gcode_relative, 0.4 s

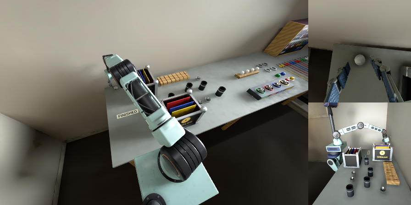R 775 202 69, 29 11 -95, 37 -93 0, 60. Base. Head -20 52. Camera -9 109 698, 58 -21 -79, -34 -94 0

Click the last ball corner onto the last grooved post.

G91 G1 X4.4 Y2.2 Z-33.0
